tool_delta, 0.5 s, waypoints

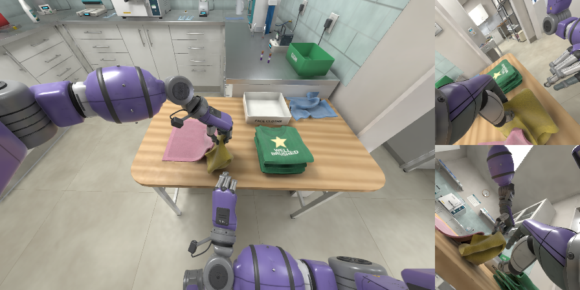R 30 437 198, 26 42 87, -9 -89 46, 17, tips 15 24 125, 16 70 125, 6 43 75, -10 40 66. L 12 391 324, 5 100 1, -100 5 -2, 0, tips 15 -36 123, 16 -57 124, 7 -45 63, -10 -43 56. Base. Head 0 52. Camera 1310, 0 78 62, 100 0 0

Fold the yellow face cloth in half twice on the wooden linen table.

R500500500500500500499t500500500i500500500m499500500r500500500 L498507481512501501500t500494498i501508497m500501501r500500500 B500500500
